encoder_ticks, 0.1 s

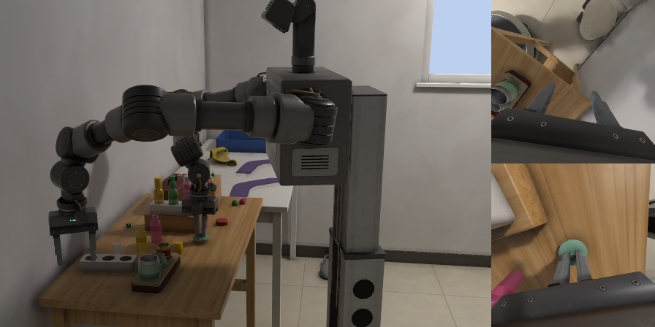R joints 80 31 -122 125 -63 -27 106, 343 -222 34, 0 1 -100, -96 27 0, 12. L joints 98 14 -127 65 -61 21 69, 641 220 151, 0 0 -100, 97 25 0, 68. Torso joints 826. Camera 309 1539 733, -6 -96 -26, -100 7 0
2959,2396,665,3474,1329,1736,3255,12,3165,2207,608,2789,1355,2287,2829,68,826

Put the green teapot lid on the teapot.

3002,2357,688,3493,1296,1784,3322,0,3164,2208,608,2788,1355,2288,2828,68,826
